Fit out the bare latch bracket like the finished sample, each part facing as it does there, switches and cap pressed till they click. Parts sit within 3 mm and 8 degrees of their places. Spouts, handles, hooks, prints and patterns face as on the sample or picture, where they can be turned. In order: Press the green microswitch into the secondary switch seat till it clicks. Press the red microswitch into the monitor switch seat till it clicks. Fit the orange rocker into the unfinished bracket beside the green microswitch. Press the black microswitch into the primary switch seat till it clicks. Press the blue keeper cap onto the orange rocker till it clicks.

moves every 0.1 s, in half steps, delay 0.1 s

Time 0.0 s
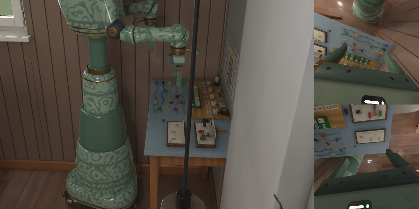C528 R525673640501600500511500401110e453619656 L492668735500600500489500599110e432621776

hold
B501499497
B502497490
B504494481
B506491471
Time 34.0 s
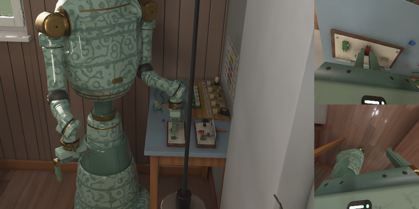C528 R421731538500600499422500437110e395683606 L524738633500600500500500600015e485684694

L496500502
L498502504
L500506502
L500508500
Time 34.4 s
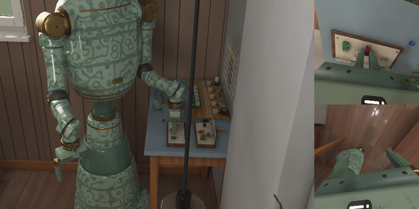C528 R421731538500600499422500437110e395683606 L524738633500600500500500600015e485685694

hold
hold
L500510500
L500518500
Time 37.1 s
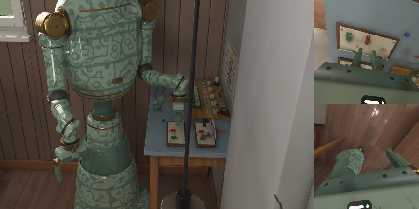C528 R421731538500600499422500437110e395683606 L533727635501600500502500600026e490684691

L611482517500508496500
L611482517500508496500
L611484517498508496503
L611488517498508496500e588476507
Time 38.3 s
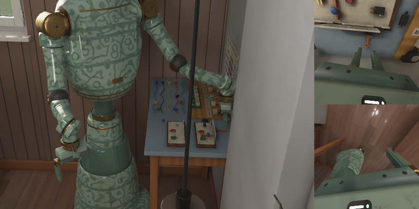C528 R421731538500600499422500437110e395683606 L588733643506600499517500599029e528672690

hold
hold
hold
L498498498
L496498498
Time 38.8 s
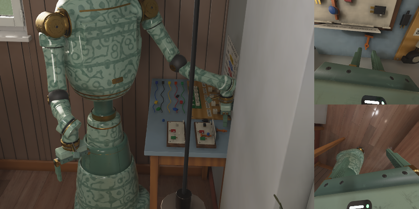C528 R421731538500600499422500437110e395683606 L587734643507600499517500599029e528672690

hold
hold
L500500500
hold
L498510500
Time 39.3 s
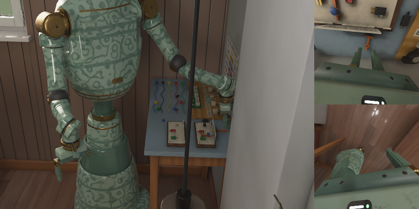C528 R421731538500600499422500437110e395683606 L587733643507600499517500599029e528672690

L496528500500498500500
L496540502
L498542502
L500536500
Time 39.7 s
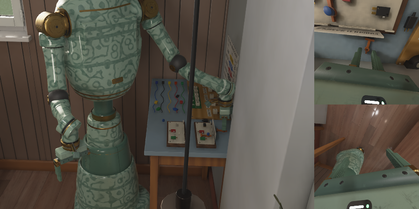C528 R421731538500600499422500437110e395683606 L587741643507600499516500599029e528672689

L500526500
L500514500
hold
hold
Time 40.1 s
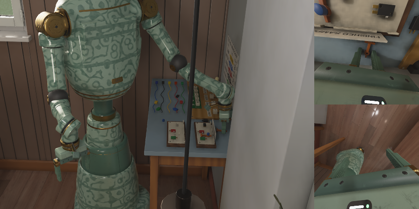C528 R421731538500600499422500437110e395683606 L587743643507600499516500599029e528671688

hold
L498504500
L498500500500500500495
hold
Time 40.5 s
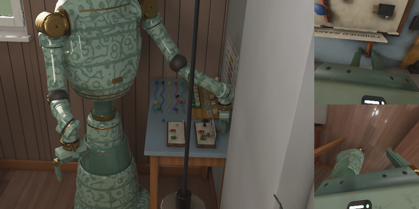C528 R421731538500600499422500437110e395683606 L587743643507600499516500599024e528671688

hold
L500498500500500500477
hold
hold
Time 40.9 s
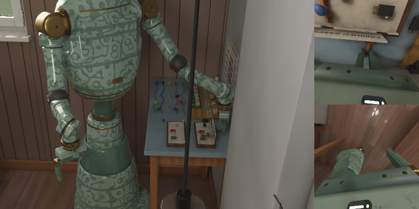C528 R421731538500600499422500437110e395683606 L586743643506600499516500599014e528671688

hold
L498494502
L496468500
L492436499500498500500
L478412494500498500500
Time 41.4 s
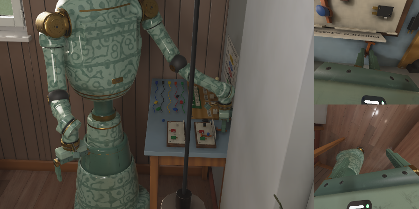C528 R421731538500600499422500437110e395683606 L586739643507600499516500599014e527672689

L461406490500498500500
L434428481500496500500
L408458473502494502500e439528490
L392488469502492502500
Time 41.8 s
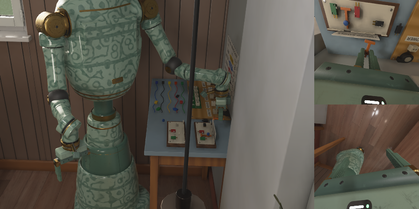C528 R421731538500600499422500437110e395683606 L576723640508600498514501599014e517677689

L390504469502492502500
L390518469500492502500
L391526467500494500500
L395532468500494500500
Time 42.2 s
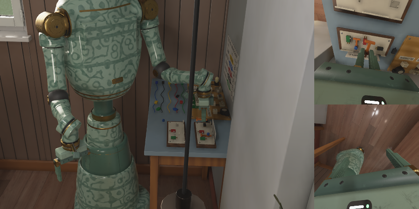C528 R421731538500600499422500437110e395683606 L553724633507600499508500600014e501682688

L400532470500494500500e443508504
L412528475500494502500e455506506
L430522481500496502500
L451518485500496500500
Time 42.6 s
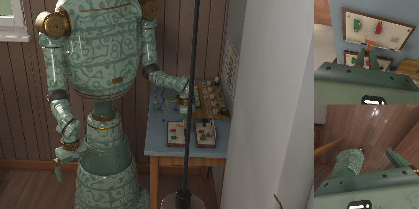C528 R421731538500600499422500437110e395683606 L532731627507600500504500600014e491684688

L469514491
L484508496
L494502499
hold
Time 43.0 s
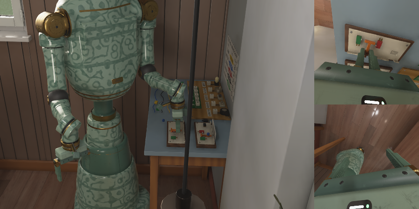C528 R421731538500600499422500437110e395683606 L528733625507600500502500600014e489684688

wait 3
L502500502
L504500502
hold
hold
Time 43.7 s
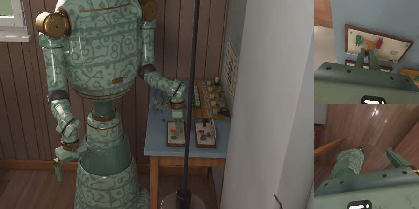C528 R421731538500600499422500437110e395683606 L529733625507600500503500600014e489684688

L500498500
hold
L500502500
L504506500500496500500
L506510503
L506510503498494500500
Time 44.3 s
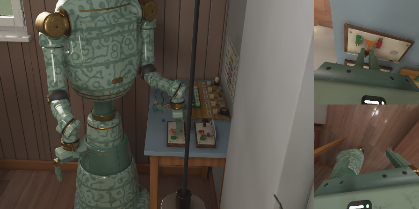C528 R421731538500600499422500437110e395683606 L529734625507600500501500600014e490684688

L506510501
L504506500
L502506500
L500508502
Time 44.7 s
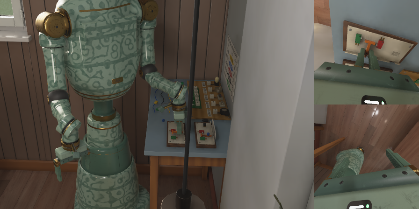C528 R421731538500600499422500437110e395683606 L530736626507600500499500600014e491684689

L500506502
hold
L500500500
hold
hold
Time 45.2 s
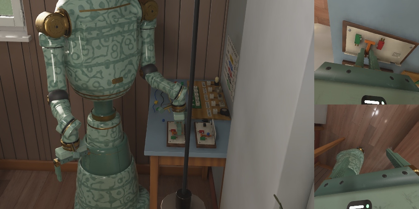C528 R421731538500600499422500437110e395683606 L530737626507600500499500600014e491684689

L500506500
L500512502
L500514502
L500510502
hold
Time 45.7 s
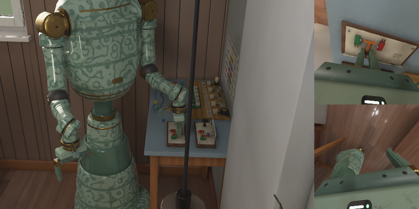C528 R421731538500600499422500437110e395683606 L530739626507600500499501600014e492684690

L500502500
hold
hold
L500502500500500500510
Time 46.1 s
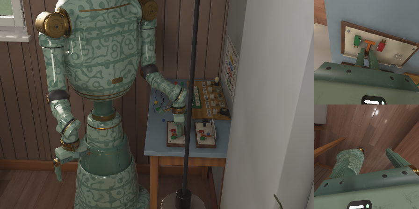C528 R421731538500600499422500437110e395683606 L530739626507600500499500600014e492684689

L500502500500500500508
hold
hold
L500494500
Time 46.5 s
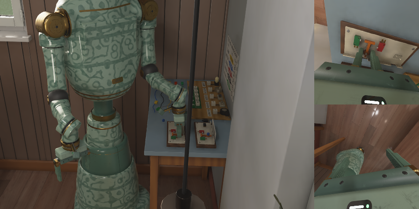C528 R421731538500600499422500437110e395683606 L530739626507600500499500600022e492684689

L500482500
L501466506500498500500
L500452520500494500500
L499456546500488500500e472502519
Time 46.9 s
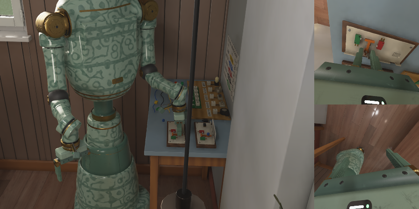C528 R421731538500600499422500437110e395683606 L530735627507600500498500600022e488684689

L500476578500478502500e467504547
L504494601500472502503
L505502611502468502500
L503504611502468502500
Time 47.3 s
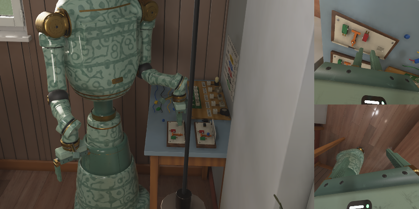C528 R421731538500600499422500437110e395683606 L530730643506600500482501598025e481684700

L501506609500470502500e465492569
L503506609500470502500e471488571
L503504611500470502500e469484567
L503504611500468502500e468480563
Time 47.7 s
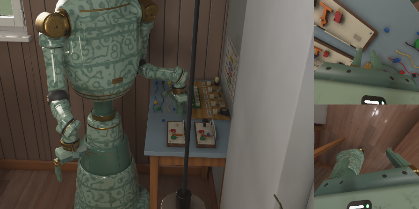C528 R421731538500600499422500437110e395683606 L531731669504600501458501591025e474682715

L503504609502470502500e470478559
L503504609502470502503e472476556
L503504609500470502500e473474554
L501504609500470502500e473472552
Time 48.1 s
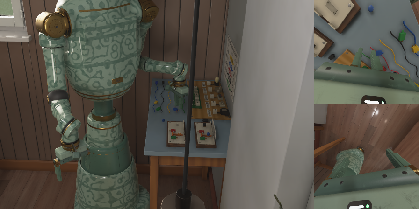C528 R421731538500600499422500437110e395683606 L532732689502600502441500581028e468677727

L501504609500470502500
L503504609500470500500
L503504609500468500500
L503502609500468502503
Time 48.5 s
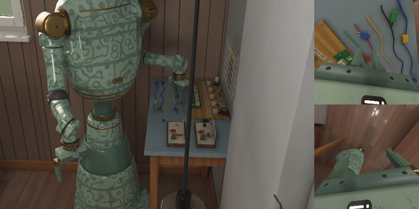C528 R421731538500600499422500437110e395683606 L532733712501600501425500566028e463671736

L501504609498470502500
L502504601498472500500
L504502587500476500500
L502500560500484500500
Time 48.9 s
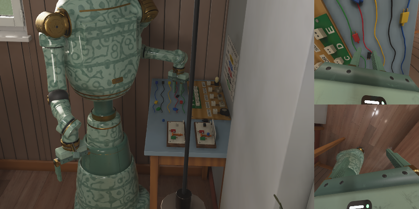C528 R421731538500600499422500437110e395683606 L533733735500600500412500547031e461666742

L501500528
L499500506502498500500
hold
hold
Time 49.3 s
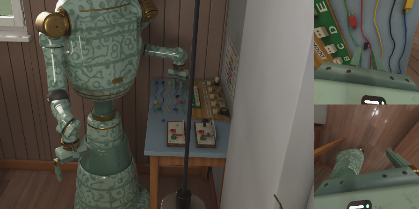C528 R421731538500600499422500437110e395683606 L533733739500600500410500544031e461666743

hold
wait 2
L498500498
hold
hold
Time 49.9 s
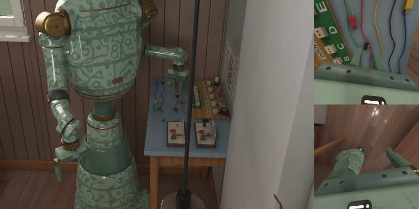C528 R421731538500600499422500437110e395683606 L533733739500600500410500544031e461666743

hold
L500518498
L501536494
L501544494
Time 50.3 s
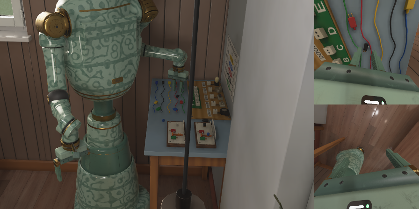C528 R421731538500600499422500437110e395683606 L533738738500600500410500544031e462667742

L500540496
L498532500
L498522500
L500510500
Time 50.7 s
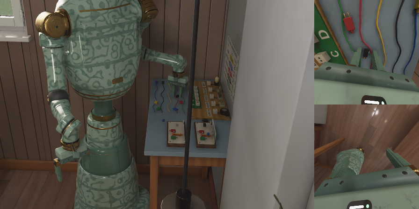C528 R421731538500600499422500437110e395683606 L533744738500600500410500544031e463669740

hold
hold
L500502500
L500498500500500500493
hold
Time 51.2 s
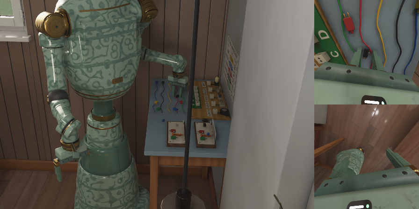C528 R421731538500600499422500437110e395683606 L533743738500600500410500544025e463669740

hold
hold
L500498500500500500476
hold
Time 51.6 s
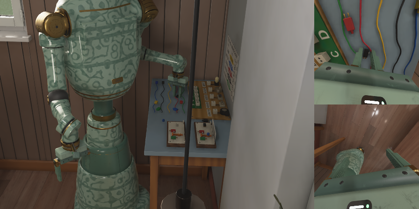C528 R421731538500600499422500437110e395683606 L533743738500600500410500544015e463669740

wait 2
L500494500
L498474496500504500500
L499454488500512500500
L499460474498524500500
